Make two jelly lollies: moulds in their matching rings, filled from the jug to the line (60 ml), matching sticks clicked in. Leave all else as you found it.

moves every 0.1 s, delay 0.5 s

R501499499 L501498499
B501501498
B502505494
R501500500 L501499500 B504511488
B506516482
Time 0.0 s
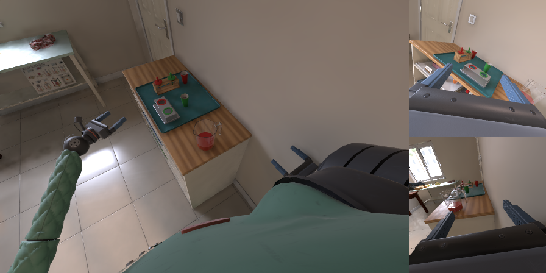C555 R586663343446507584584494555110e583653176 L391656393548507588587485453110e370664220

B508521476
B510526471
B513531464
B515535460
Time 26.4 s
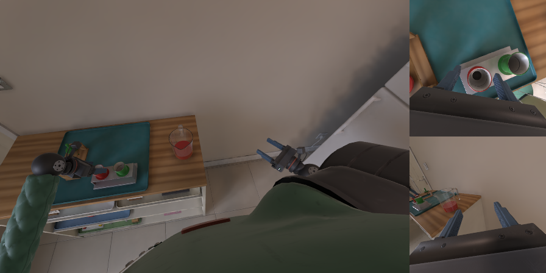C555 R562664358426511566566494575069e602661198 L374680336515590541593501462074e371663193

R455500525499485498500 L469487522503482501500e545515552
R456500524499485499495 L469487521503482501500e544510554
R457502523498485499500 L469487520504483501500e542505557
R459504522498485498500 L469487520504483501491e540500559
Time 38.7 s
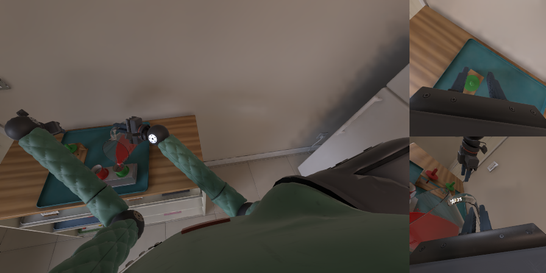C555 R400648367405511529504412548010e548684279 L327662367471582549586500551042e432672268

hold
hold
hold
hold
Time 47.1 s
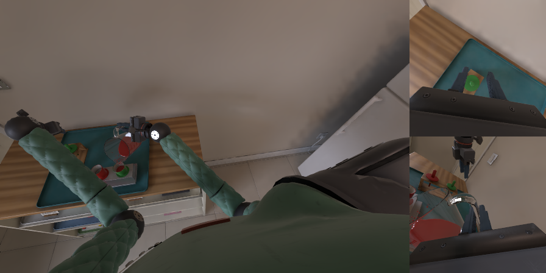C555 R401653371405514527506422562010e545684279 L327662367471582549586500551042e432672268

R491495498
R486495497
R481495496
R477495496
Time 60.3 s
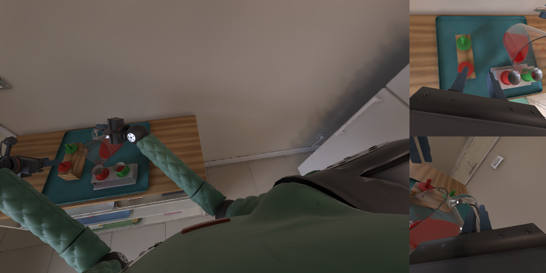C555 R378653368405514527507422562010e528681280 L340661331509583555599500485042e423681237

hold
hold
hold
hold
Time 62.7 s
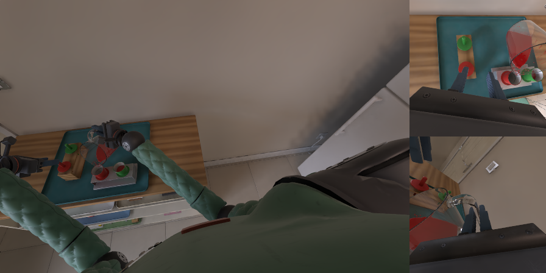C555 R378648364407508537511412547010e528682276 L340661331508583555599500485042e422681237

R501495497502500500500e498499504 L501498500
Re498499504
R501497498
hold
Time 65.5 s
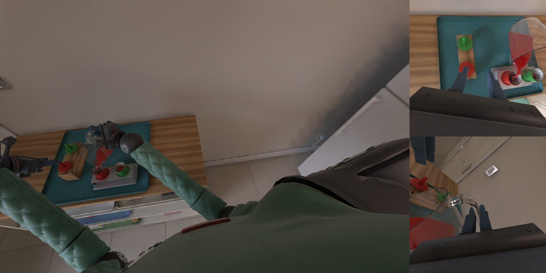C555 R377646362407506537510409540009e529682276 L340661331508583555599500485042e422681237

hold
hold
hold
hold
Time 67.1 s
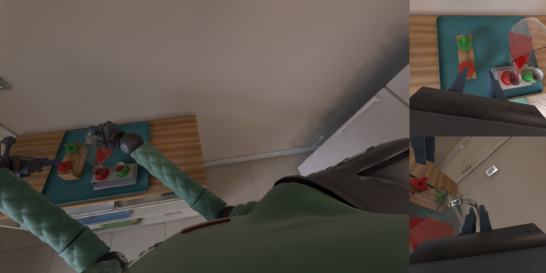C555 R377646362407506537510409540009e529682276 L340661331508583555599500485042e422681237

R503505507493500501500
R503506509492500501500
R503506509492500501500
R502504506494501501500
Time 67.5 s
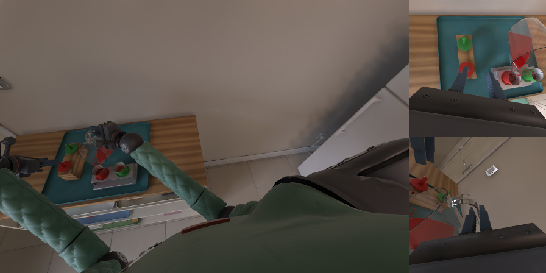C555 R377646362407507537510410542009e528682276 L340661331508583555599500485042e422681237

R502502504495501501500
hold
hold
hold
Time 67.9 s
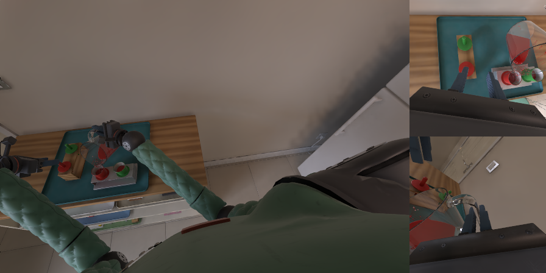C555 R378649365407510536511415552009e527682276 L340661331508583555599500485042e422681237

hold
hold
hold
hold
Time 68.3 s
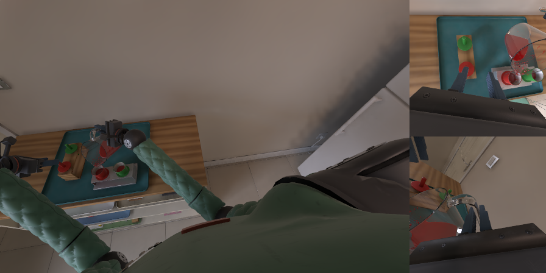C555 R378651367407511536512418556009e526682275 L340661331508583555599500485042e422681237

hold
hold
hold
R502498500
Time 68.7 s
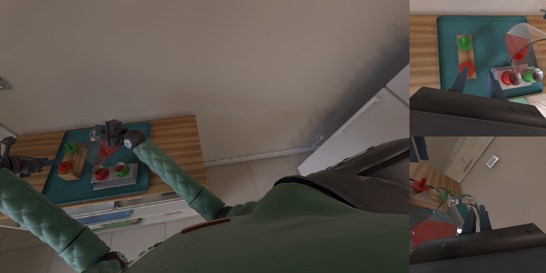C555 R378651367407511536512418556009e526682275 L340661331508583555599500485042e422681237

hold
hold
hold
hold
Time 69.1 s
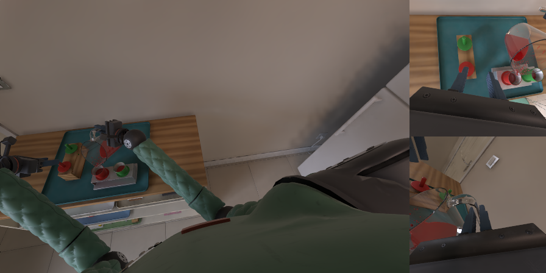C555 R378651367407511536512418556009e526682275 L340661331508583555599500485042e422681237

hold
hold
hold
hold
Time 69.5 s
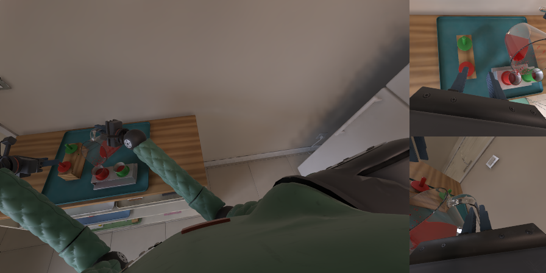C555 R378651367407511536512418556009e526682275 L340661331508583555599500485042e422681237

hold
hold
hold
hold
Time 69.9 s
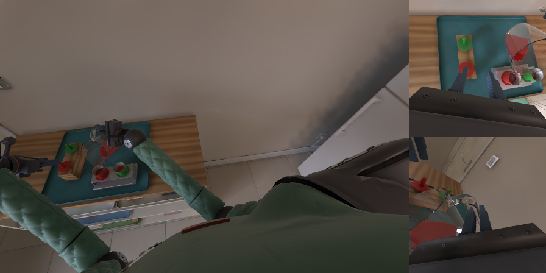C555 R378651367407511536512418556009e526682275 L340661331508583555599500485042e422681237

hold
hold
hold
hold
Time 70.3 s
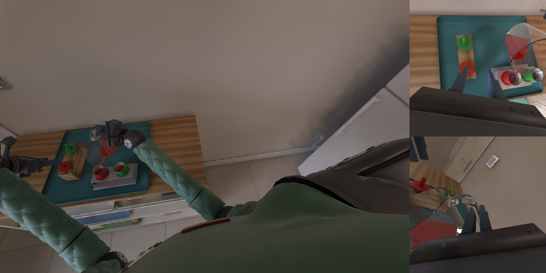C555 R378651367407511536512418556009e526682275 L340661331508583555599500485042e422681237

hold
hold
hold
hold
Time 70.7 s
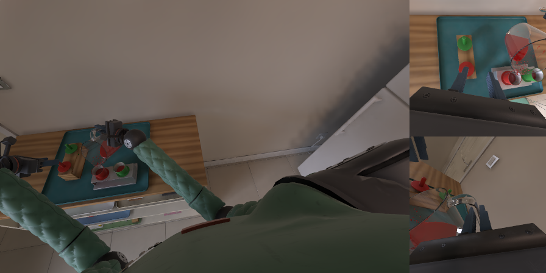C555 R378651367407511536512418556009e526682275 L340661331508583555599500485042e422681237

hold
hold
hold
hold
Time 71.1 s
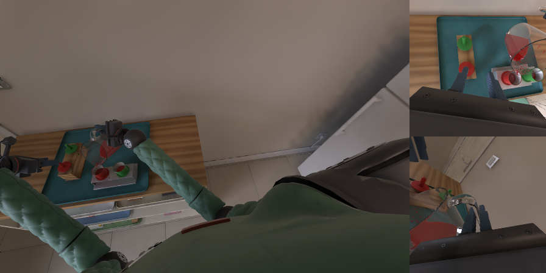C555 R378651367407511536512418556009e526682275 L340661331508583555599500485042e422681237

hold
hold
hold
hold
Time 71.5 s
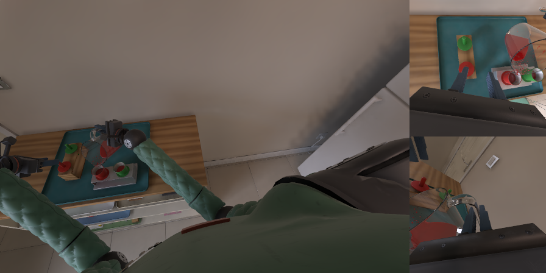C555 R378651367407511536512418556009e526682275 L340661331508583555599500485042e422681237

hold
hold
hold
hold
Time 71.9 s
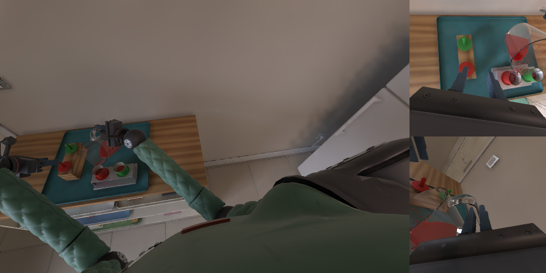C555 R378651367407511536512418556009e526682275 L340661331508583555599500485042e422681237

hold
hold
hold
hold
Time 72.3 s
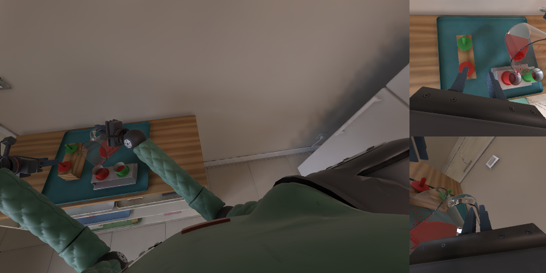C555 R378651367407511536512418556009e526682275 L340661331508583555599500485042e422681237

hold
hold
hold
hold
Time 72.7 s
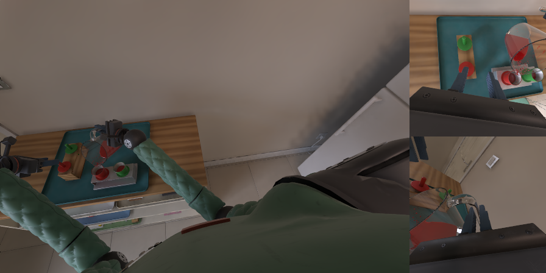C555 R378651367407511536512418556009e526682275 L340661331508583555599500485042e422681237

hold
hold
hold
hold
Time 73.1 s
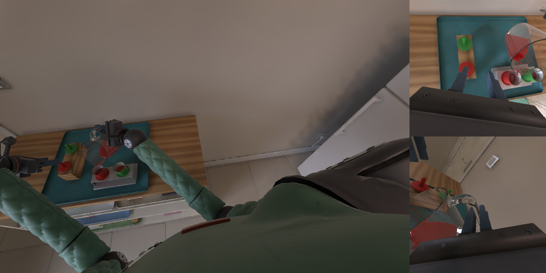C555 R378651367407511536512418556009e526682275 L340661331508583555599500485042e422681237

hold
hold
hold
hold
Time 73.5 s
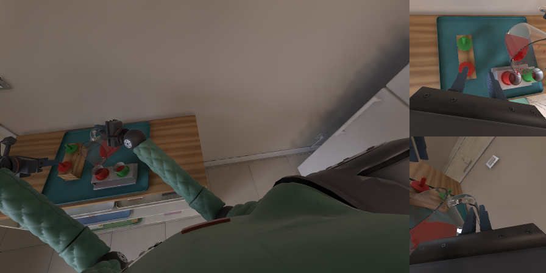C555 R378651367407511536512418556009e526682275 L340661331508583555599500485042e422681237

hold
hold
hold
R506497500498499501500
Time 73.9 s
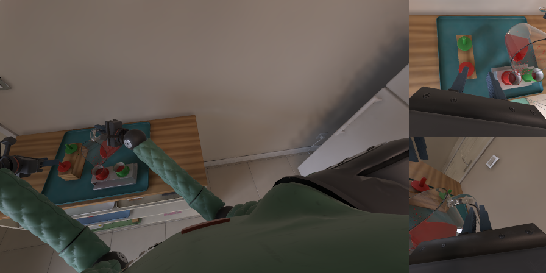C555 R378651367407511536512418556009e526682275 L340661331508583555599500485042e422681237

R513497502496499501500
R523497506494498500500
R532496509492498500500e522502516
R539497511490497501500
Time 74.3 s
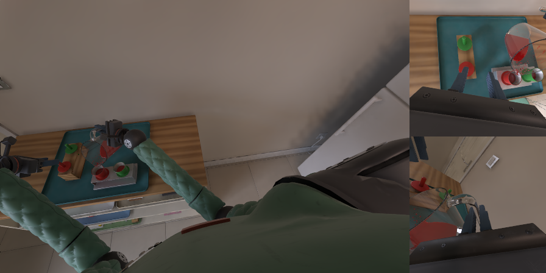C555 R378651367407511536512418556009e526682275 L340661331508583555599500485042e422681237

R544501512489497501500
R545506512488497500500
R544509512488497500500
R544513511488497500500
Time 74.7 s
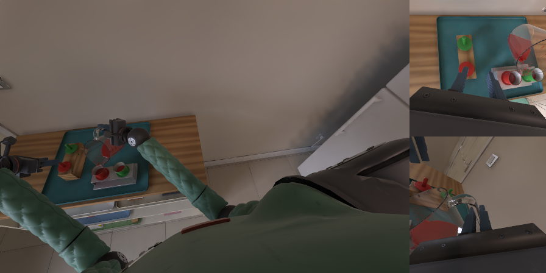C555 R383651369407513534511422561009e530682277 L340661331508583555599500485042e423681237

R544514511488497501500
R545514512487497501500
R545514512488497500500
R544514512488497500500
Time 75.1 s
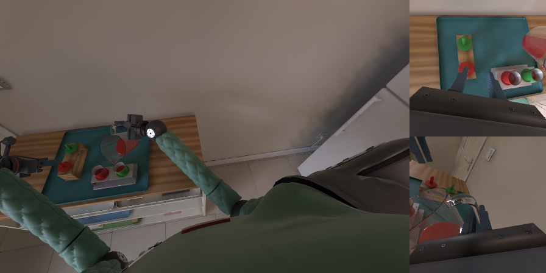C555 R400652374405518527508433574009e544684282 L340661331508583555599500485042e422681237

R542514511488497500500
R540514510488497500500
R539515510487497501500
R535515509487497501500
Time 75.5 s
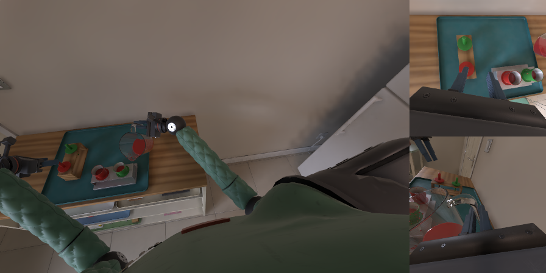C555 R421659379404523518504450587009e564683287 L340661331508583555599500485042e422681237

R533516508488497500500
R532516508488497500500
R531516507487497500500
R530516507488497500500
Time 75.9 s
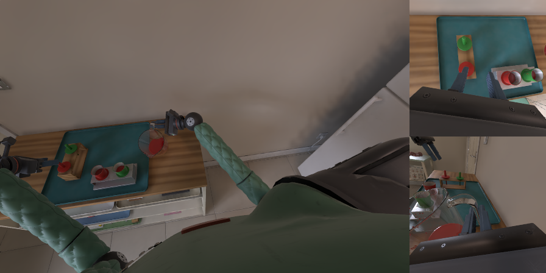C555 R438666384404525509500466594009e576681289 L340661331508583555599500485042e421681236

R528516506489497500500
R521515505491498500500
R515515504493499500500
R507513501496499500500
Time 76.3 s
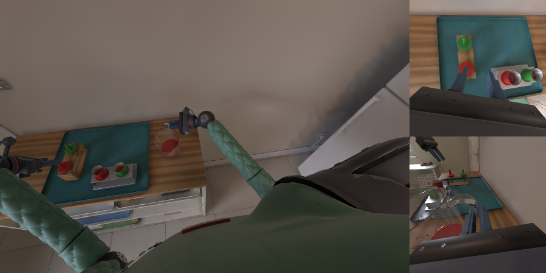C555 R452673388403525500495484599009e584679291 L340661331508583555599500485042e421681236

R503510499
R500505499
R500503498
hold
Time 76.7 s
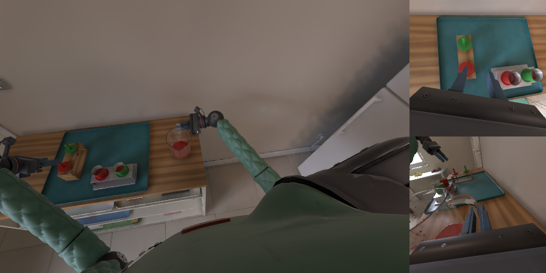C555 R463681391403525492492499600009e588678292 L339661331508583555599500485042e421681236

hold
R500500499
hold
R500498499500500500500
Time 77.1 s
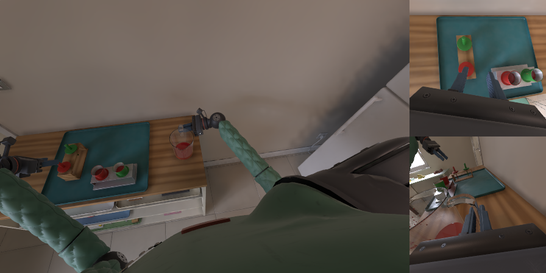C555 R464685392404525491491502600010e588678292 L339661331508583555599500485042e421681236

hold
hold
hold
R501498499500500501519 L499499504500497500500
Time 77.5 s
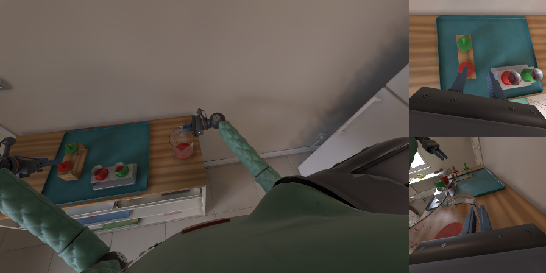C555 R464685392404525490491503600010e588678292 L339661331508583555599500485042e421681237

R500498499500500500500 L496499511500494500500
R500499499 L492500522500491500500
L489502531500487500500
L488504535500484500500
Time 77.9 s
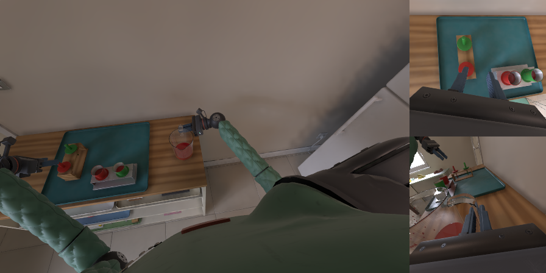C555 R464685391404525490491503600009e588677292 L339661331508583555599500485042e421681236

R501498499 L489506534500484501500e507493527
R505498499501500501500 L489509532501483501500e508493525
R509497499502500501500 L489510528501484501500e509493524
R516495499 L491510525500485500500e508493523
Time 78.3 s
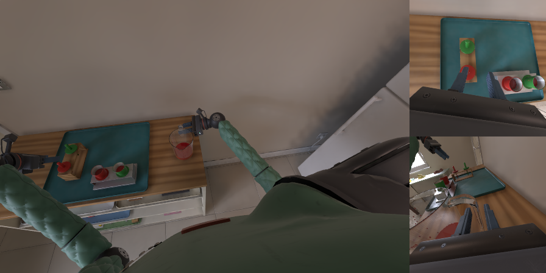C555 R464685392404525490491503600028e588677293 L337661336504583555600500493042e422680241

R523492501 L492509521500488500500
R528491502 L494507516500492501500
R528489501 L496504508500496501500
R528485501 L498501503
